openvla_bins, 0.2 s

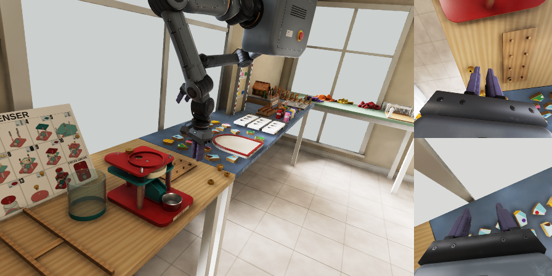R -147 -230 1568, -47 59 66, 70 -21 68, 57. L -38 72 1024, -11 91 39, -64 -36 68, 17. Base. Camera 550, 12 -93 -35

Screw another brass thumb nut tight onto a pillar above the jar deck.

128 128 128 128 128 128 155 133 134 131 146 115 114 113 128 128 128
